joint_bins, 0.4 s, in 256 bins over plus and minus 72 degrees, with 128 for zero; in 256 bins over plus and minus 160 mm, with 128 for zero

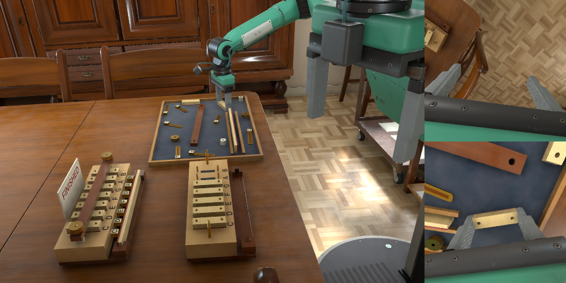R joints 104 86 -121 105 -94 73 6, 458 -547 21, 0 0 -100, 23 -97 0, 68. L joints 125 66 -94 104 112 -114 61, 484 398 388, 0 0 -100, -33 94 0, 110. Torso joints 541. Base. Camera 685 733 576, -12 -87 -48, -98 17 -6

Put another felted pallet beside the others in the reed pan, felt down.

130 128 130 129 129 132 128 133 128 128 128 128 128 128 128 255 128 128 128 128
